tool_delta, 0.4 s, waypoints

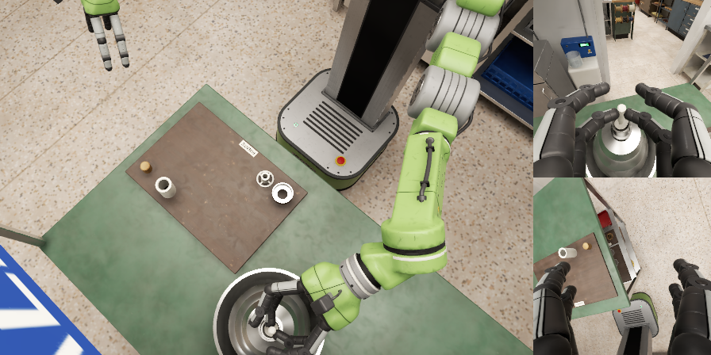R -352 778 569, -12 93 -35, -46 26 85, 126, tips 18 -74 147, 18 74 147, -18 74 147, -18 -74 147. L 10 661 -31, -76 45 -47, -52 0 85, 31, tips 19 24 147, 18 -24 147, -18 -11 142, -18 10 143. Base. Camera 1033, 1 95 31, 100 -1 0

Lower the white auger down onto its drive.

R500500500i500500500m500500500 L485500507t500500501i500500500m500511495r500489495 B500500500
